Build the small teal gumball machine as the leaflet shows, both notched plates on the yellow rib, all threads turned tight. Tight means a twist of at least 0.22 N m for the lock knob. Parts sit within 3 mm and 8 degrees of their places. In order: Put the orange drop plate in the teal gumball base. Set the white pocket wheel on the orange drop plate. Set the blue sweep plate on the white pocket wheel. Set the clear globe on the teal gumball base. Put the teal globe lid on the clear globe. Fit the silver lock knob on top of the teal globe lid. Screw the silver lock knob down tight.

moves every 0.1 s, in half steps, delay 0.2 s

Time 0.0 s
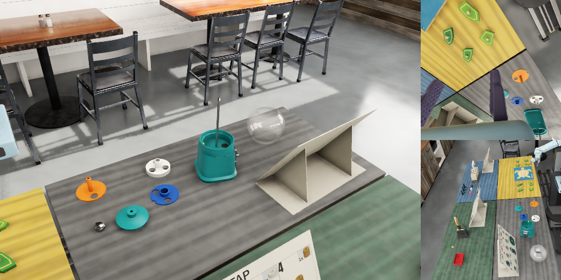C536 R328629443493599492490507599072e288556513

hold
B502500500
B509500500
B519500500
B528500500
B536501500
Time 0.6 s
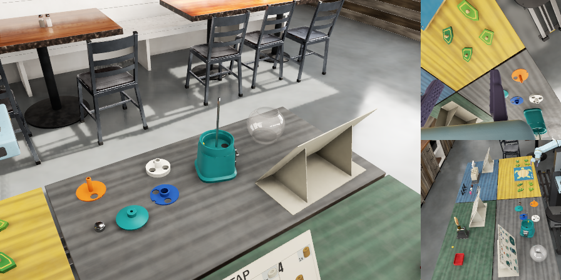C536 R330629445493599492490507599072e290556513

B544501500
B550500500
B556500500
B561501500
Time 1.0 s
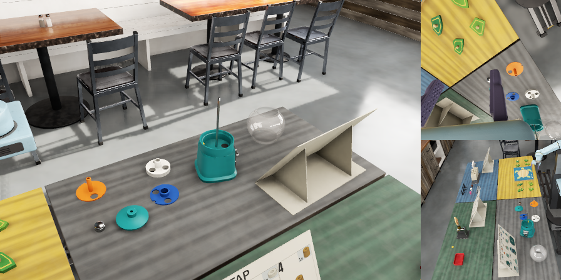C536 R344629454493599492490507599072e302556522

B564501500
B566501500
B567501500
B566500500
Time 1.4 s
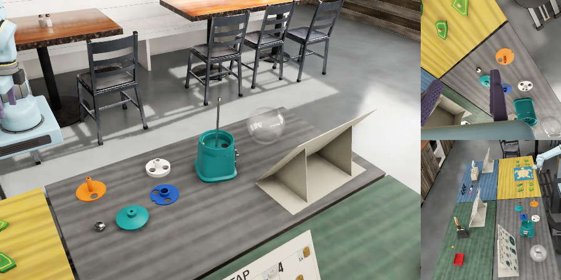C536 R366629469493599492490507599072e324556536

B564500501
B561501501
B557501500
B552500500
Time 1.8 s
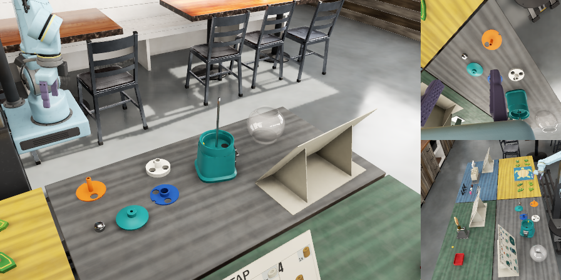C536 R391629484493599492490507599072e348556552

B545500500
B538501500
B530501500
B521500500
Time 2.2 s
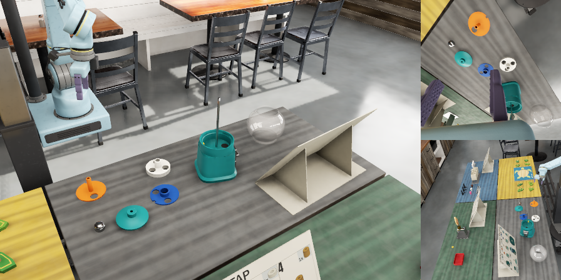C536 R409629496493599492490507599072e367556564

B512500500
hold
hold
hold
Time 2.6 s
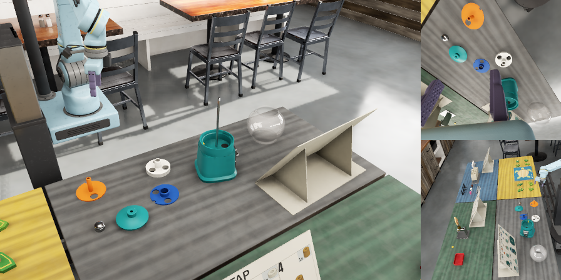C536 R415629501493599492490507599072e376556570

hold
hold
hold
R498506498500494502500
R493514495500486504496
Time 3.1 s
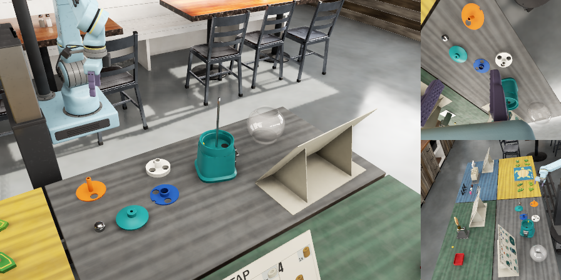C536 R415629501493599492490507599072e375556570

R489526487499472508500
R484538484497458510495
R480546480497450512500
R475552477496444515495
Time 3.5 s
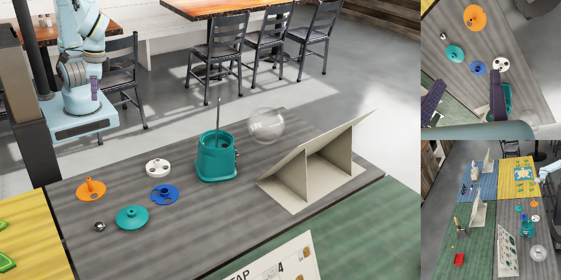C536 R414632499491599491478507597068e376556569

R477556472494440515500
R477556472491438513496
R477556472489438511500
R477554474487440511495
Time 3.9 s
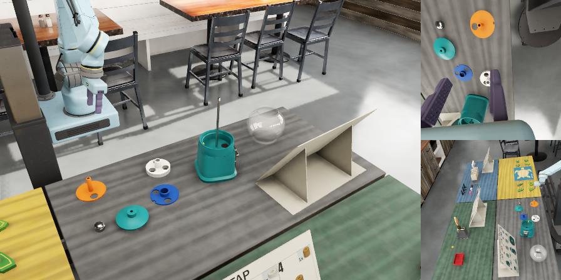C536 R409643494486598483440505580059e379557565

R479554474487440510500
R479554474487440508496
R479556472485440506500
R481556472485440506495
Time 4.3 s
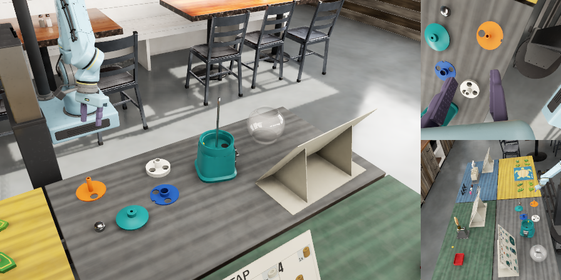C536 R404657488490594467408504538048e380558561

R481554474484440504500
R483554474484440500496
R483556476484440498500
R485556477483440496495
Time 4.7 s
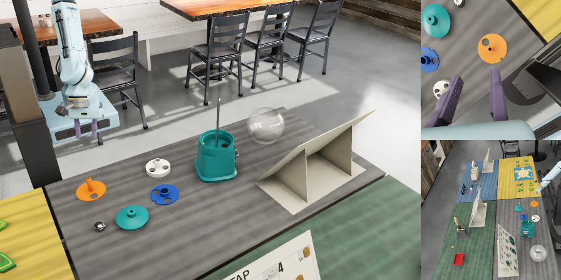C536 R399669482505589455400502493039e380560554

R492556479483438496500
R496554480485440494497
R500550484487448491500
R501542488489454491500
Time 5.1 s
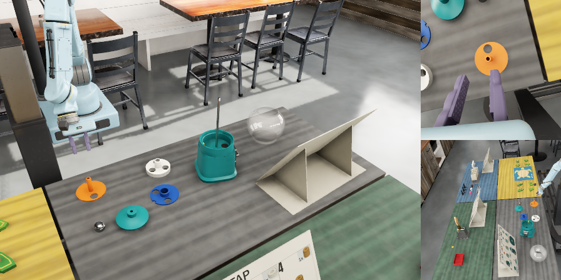C536 R397681477528583452414501450030e383566541

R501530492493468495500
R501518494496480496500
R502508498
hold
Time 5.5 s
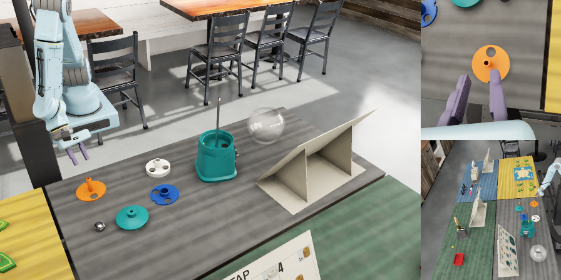C536 R397689475545579458431500428029e382574527

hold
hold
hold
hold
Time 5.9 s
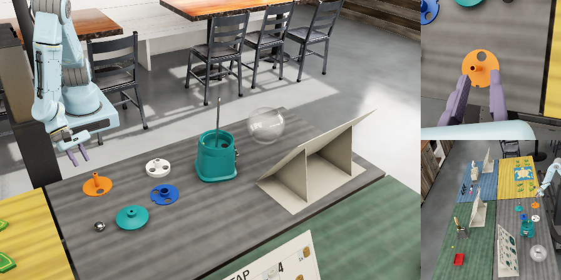C536 R397690474547578458434500425029e382575525

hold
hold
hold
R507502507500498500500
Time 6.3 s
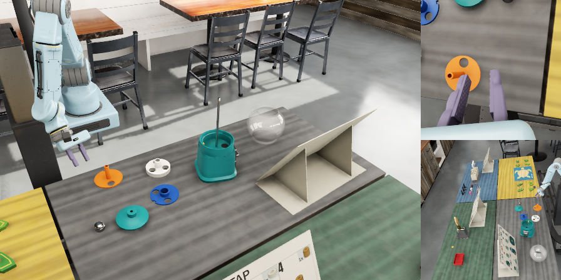C536 R397690474547578458434500425029e382575525

R516506516500494500500
R528512531500490500500
R539516544502486502500
R546518551502484502500
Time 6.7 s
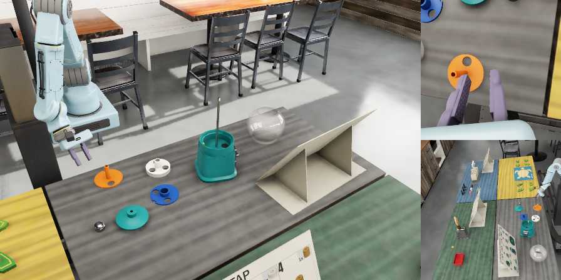C536 R399691477548578460436500423029e383575525

R544516549500486502500
R531512539500490500500
R519508524500494500500
R509506511
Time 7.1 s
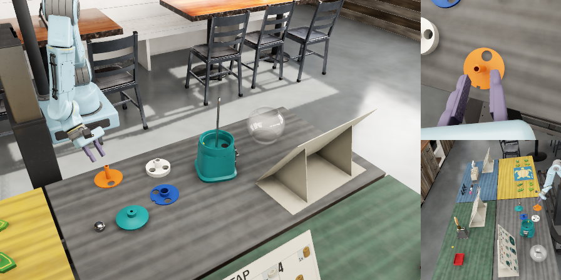C536 R409695487551579466444500417029e389576526

R504502504500498500500
hold
hold
hold
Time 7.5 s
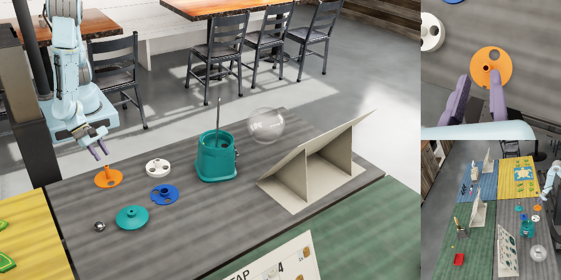C536 R410696489552579467446500416029e391577526

hold
R502508498
R506520495
R511534493
R513542492
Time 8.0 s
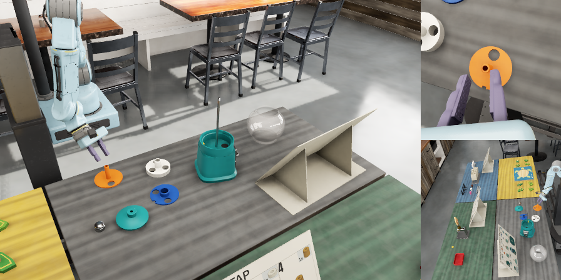C536 R410697489552579467446500416029e391577525

R513544492
R513540494
R512530497
R508522499
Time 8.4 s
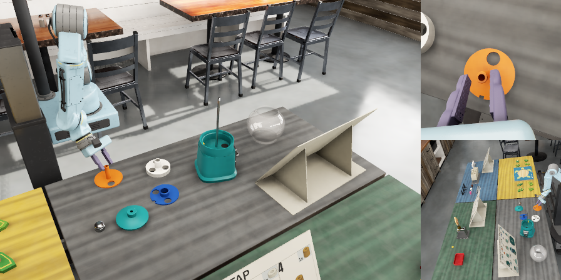C536 R413706487552579467446500416029e396585519

R504514502
R504508502
hold
hold
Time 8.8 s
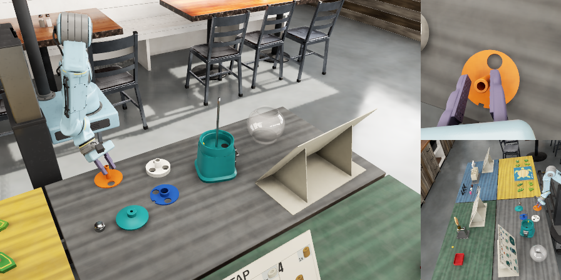C536 R415710487552579467446500416029e400590515

R498500500500500500471
hold
R500500500
hold
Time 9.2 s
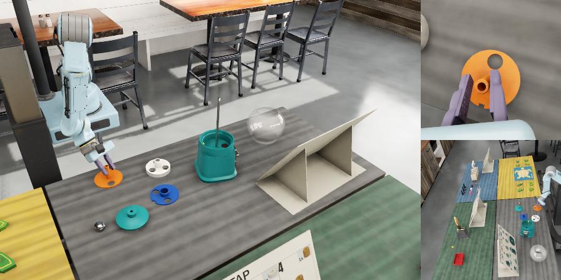C536 R415710487552579467446500416021e400590515

hold
hold
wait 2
R506488501500496500500
R517472504500490500500
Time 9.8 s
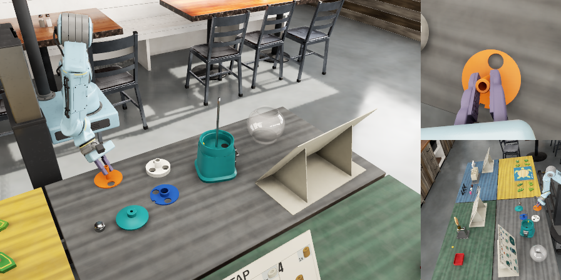C536 R415710487552579467446500416014e400590515

R531448509500480500500
R546430513502472500500e474442553
R558424518502468500500e472442559
R571424520500466500500e480450559
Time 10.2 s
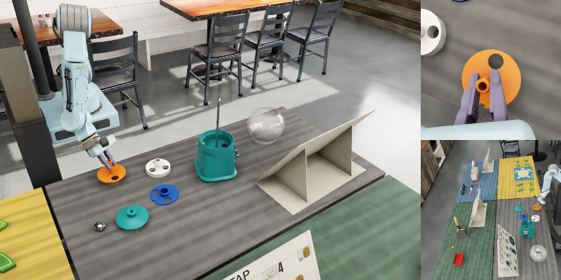C536 R420702489555579473456500410014e399585520

R579426521500466500500
R581426521500466500500
R581426521500464500500
R581426523500466500500
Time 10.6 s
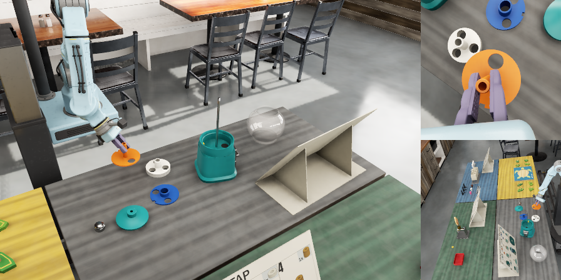C536 R436685493560579488479500402014e395573532

R581426523500466500500
R579428523500466500500
R579428523502466500500
R579428523502466500500
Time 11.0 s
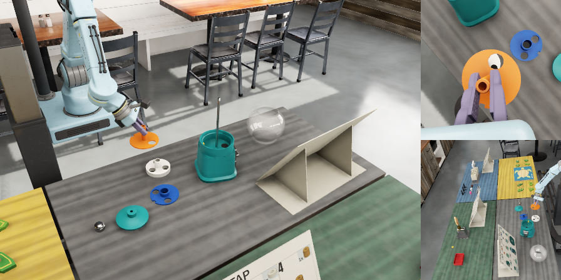C536 R453669498561579503506500400014e395568542

R581426521500464500500
R579428521500466498500
R577428522500466498500
R579426523500466500500
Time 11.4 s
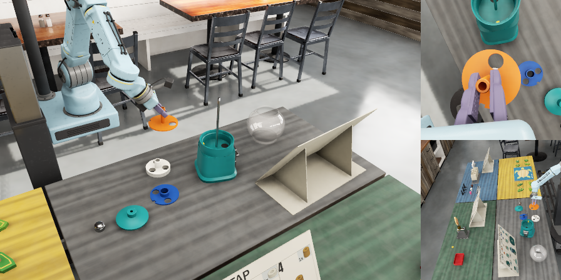C536 R471653502558579519531500405014e399568546

R579428523500466500500
R579430521500466498500
R568436518502470498500
R558444516502474500500
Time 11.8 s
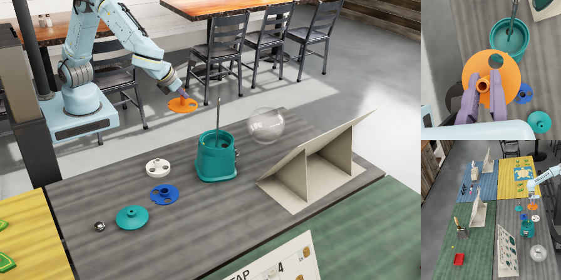C536 R485639507552579532552500415014e406571546

R542462511500482500500
R527478507500490498500
R513490505
hold
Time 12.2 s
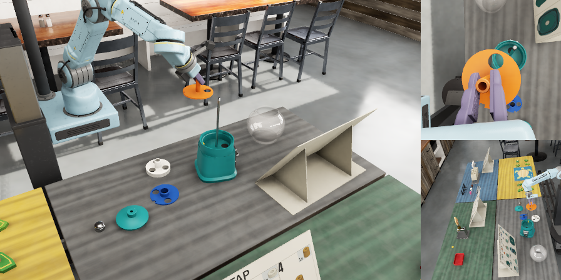C536 R499627510545579542568501427014e414578541

R500500500
hold
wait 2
R512500497
R528502497
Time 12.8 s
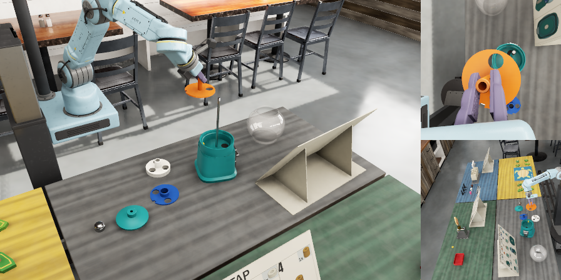C536 R500626510545579542569500427014e415578541

R550506494500502500500
R564506493500504500500
R559510491
R546514495500502498500
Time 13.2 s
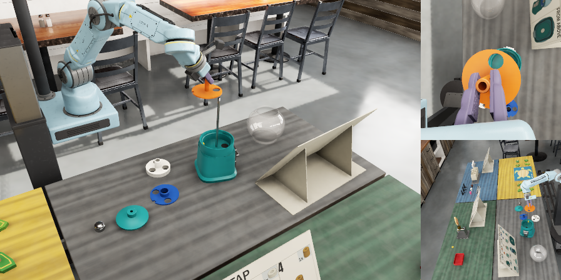C536 R506626510545579542568500427014e419582539

R526516497500502498500
R510522499
R502532500
R500542500
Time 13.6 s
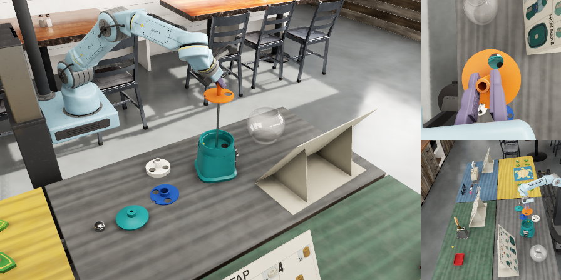C536 R516629508546578541567500426014e427591536

R500560500e500502496
R498576500e501506494
R498584500e507512493
R500588500
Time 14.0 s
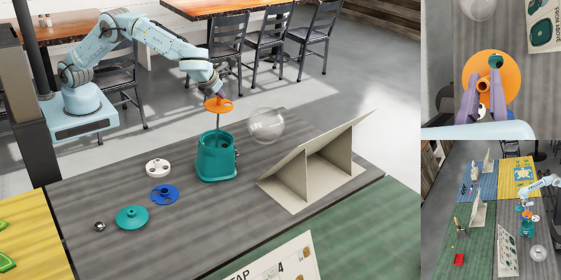C536 R516641508546578541567500426014e428591536

R500590500
R500588500
R500580500
R500570500
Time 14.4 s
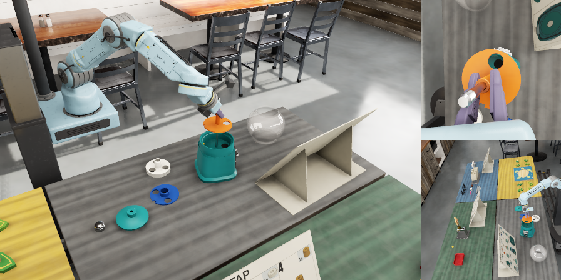C536 R516658508546578541567500426014e430595534

R498552500
R498530500
R498512500
R500504500
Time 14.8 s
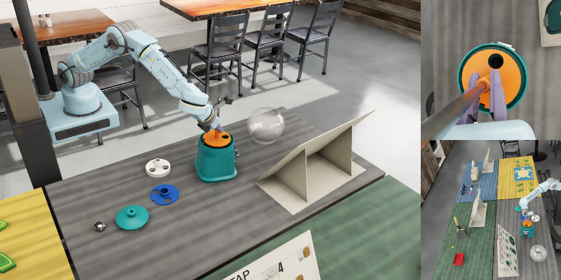C536 R516674508546578541567500426014e433600532

hold
hold
R500502500
R500506498
R500510498
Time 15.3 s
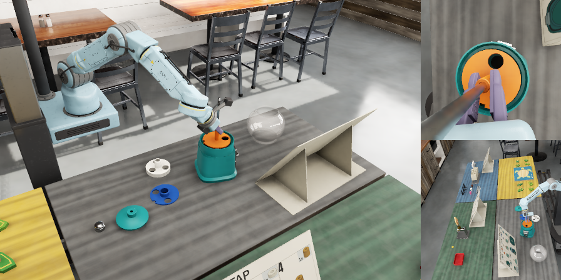C536 R516675508546578541567500426014e434601532

R500508500500498500500
R500504500
R500502500500502500500
R500500500500504500500
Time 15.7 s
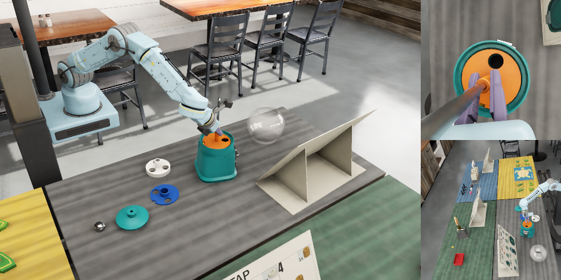C536 R516677508546578542567500426014e434602532

R500500500500504500500
R500502500
R500506500500500500500
R500518500500498500500
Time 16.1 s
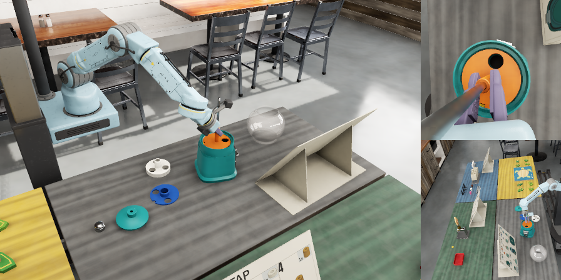C536 R516677508547578541566500425014e434602532

R500528500
R500526500
R500516500
hold
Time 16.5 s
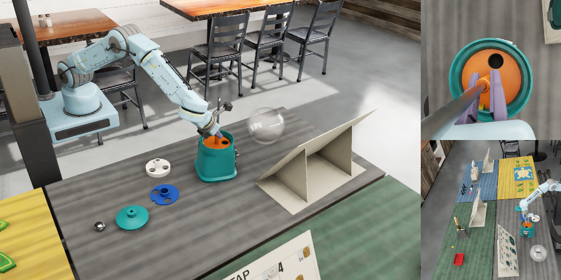C536 R516680508547578541566500425014e435603531

hold
R500502500500500500515
hold
hold
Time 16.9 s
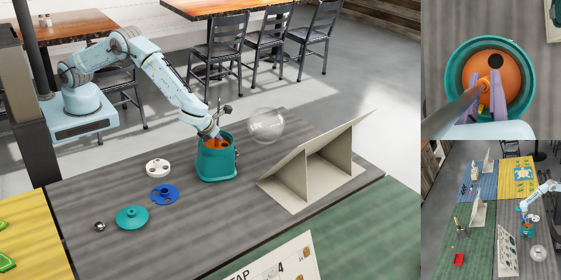C536 R516682508547579541566500425014e435604531

hold
hold
hold
R500494496
R495486491
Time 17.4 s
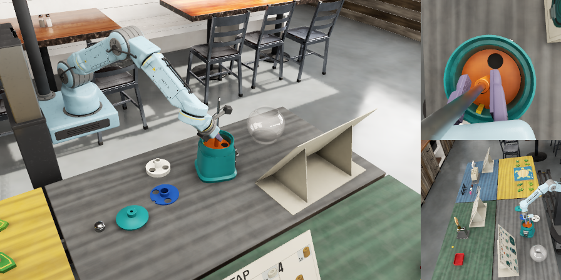C536 R516683508547579541566500425029e435604531

R479468478
R464454470
R446454470500504500500e456460489
R431468474500508500503
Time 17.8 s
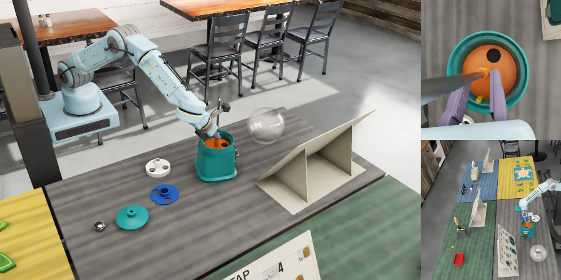C536 R513678505547579541566500425029e434603531

R415488481502512500503
R406510488502514500500
R401524493500516500500
R397528495500518500500
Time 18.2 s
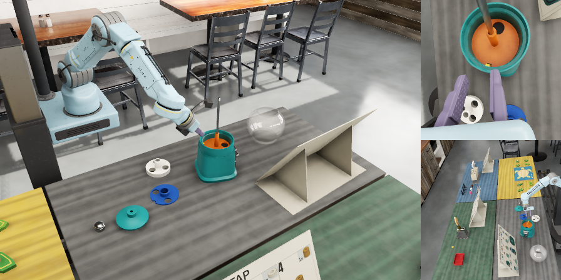C536 R497673500550578538561500421032e423593529

R395530498500518500500
R397532497500518500503
R407536498502518500500
R419540499502518500504
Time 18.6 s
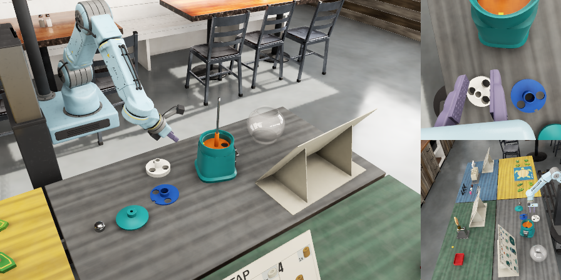C536 R477678499554578532551500414032e412584530

R438544501500516500500
R454540501500514500500
R470530501500510500500
R482518500500506500500
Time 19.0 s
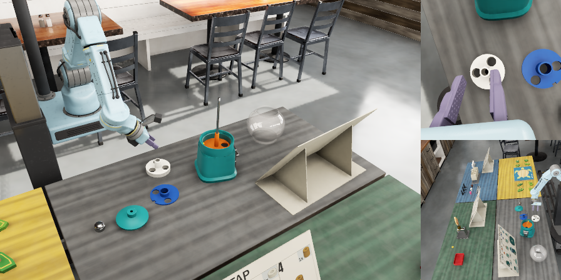C536 R459687499558577524539500408036e404581527

R492508501
hold
hold
hold
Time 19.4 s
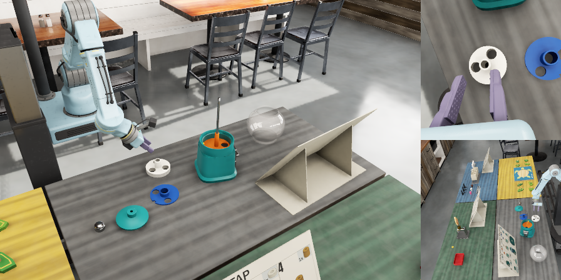C536 R455691500560577521534500406036e403582525

R502508500
R506520503e502512486
R511538505
R513550507
R515554508
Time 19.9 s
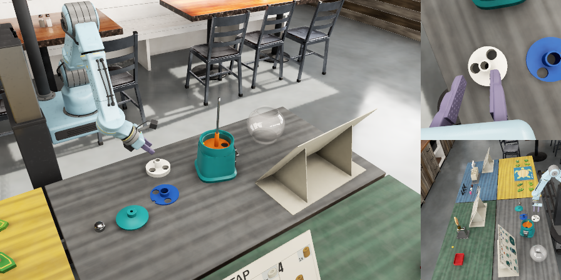C536 R456694500560577521534500406036e403584523

R515554508
R515548506
R513540507
R509530507
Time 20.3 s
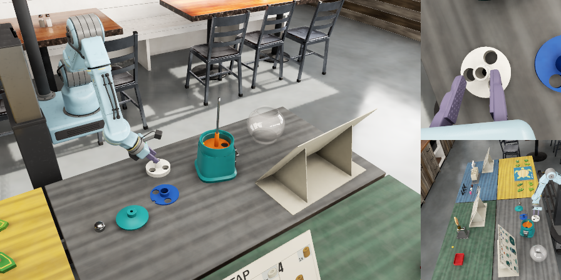C536 R459706502559577522534500406036e407592517

R507522505
R505514506
R502508504
hold
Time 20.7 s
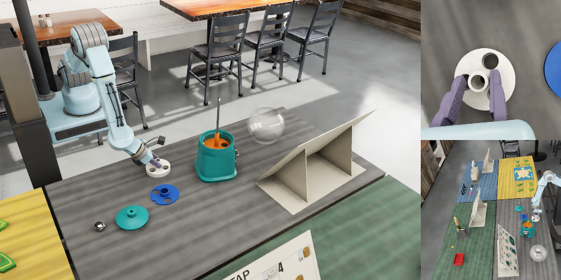C536 R461712503560577522534500406036e410597514

hold
R500500500500500500464
hold
hold
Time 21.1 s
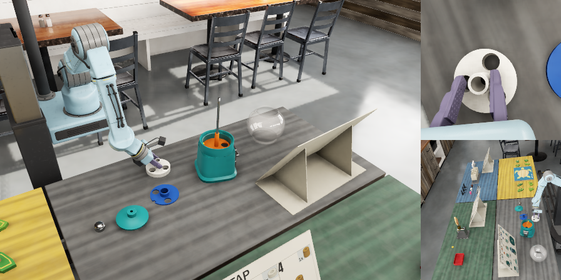C536 R461713503560577521534500406036e411598514

hold
hold
hold
hold
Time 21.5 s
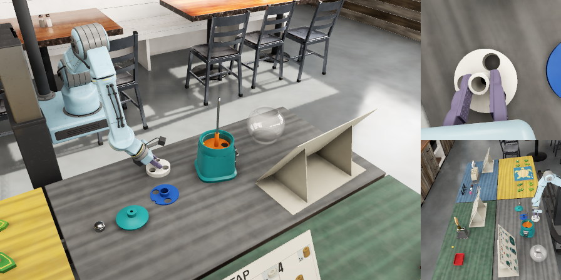C536 R461713503560577521534500406024e411598514

hold
R504488502500502500500
R508470501500506500500
R514444500500512500500
R522422502500516500500
R530408503500518500500
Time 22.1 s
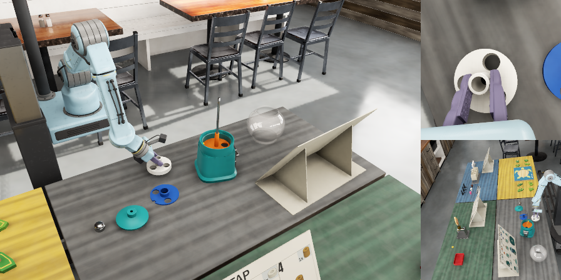C536 R462709503560577519531500405024e410595516

R537404504500518500500
R543404503500520500500
R545406503500520500500e485450560
R545404503500520500500
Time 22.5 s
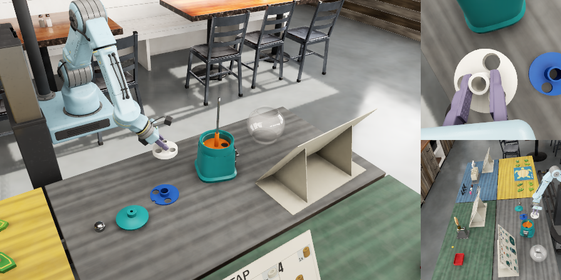C536 R469689504562578511518500402024e408582528

R543404503500520498500
R545406505500520498500
R545406503500520500500
R543404503500520500500
